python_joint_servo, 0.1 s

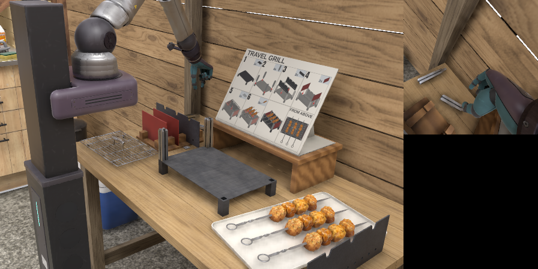R joints -22 56 4 84 117 -7 -114, 636 267 209, 0 0 -100, 95 31 0, 23, tips 15 21 124, 15 73 126, 7 44 74, -10 40 66, -22 39 60. Torso joints 855. Base. Camera -440 -1144 686, 57 73 -37, 79 -61 2
arm.servo_j([-0.382, 0.979, 0.070, 1.461, 2.036, -0.122, -1.987])
arm.gripper.move(0.023)
arm.move_thumb(0.015, 0.021, 0.124)
arm.move_index(0.015, 0.073, 0.126)
arm.move_middle(0.007, 0.044, 0.074)
arm.move_ring(-0.010, 0.040, 0.066)
arm.move_little(-0.022, 0.039, 0.060)
torso.move(0.855)
base.move(0.000, 0.000, 0.000)

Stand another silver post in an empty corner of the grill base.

arm.servo_j([-0.385, 0.976, 0.066, 1.464, 2.035, -0.119, -1.984])
arm.move_little(-0.021, 0.039, 0.059)
base.move(0.024, 0.016, 0.000)
